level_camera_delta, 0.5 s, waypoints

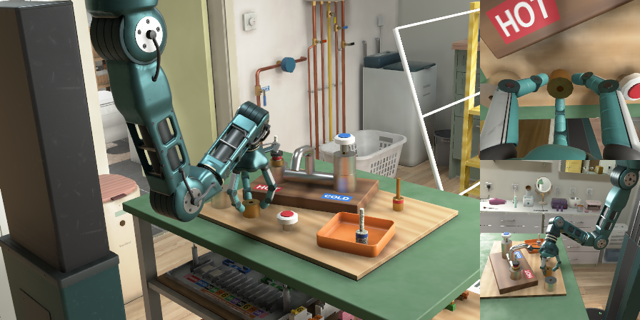R -11 584 1387, 0 100 0, 19 0 -98, 46, tips 0 -31 153, 27 15 153, -27 16 153. Base. Camera 631, -2 32 95, 100 6 0

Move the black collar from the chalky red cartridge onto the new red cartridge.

R511413521500493500513t500494500i505503500m495503500 B500500500
